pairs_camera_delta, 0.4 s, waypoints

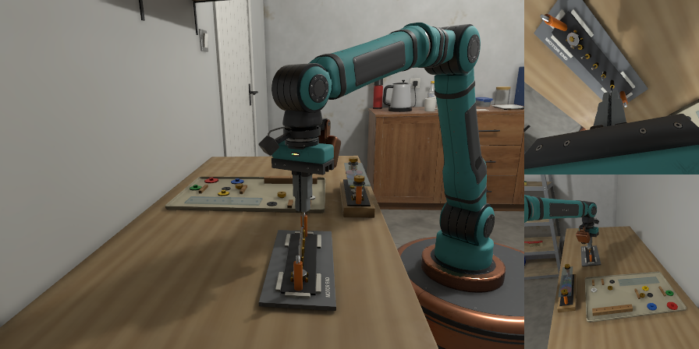R 80 59 713, 5 96 27, -81 -12 57, 3. Camera 1160, -5 -96 -27

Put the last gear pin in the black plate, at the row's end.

position x=+0 y=+6 z=+2 grip=-3
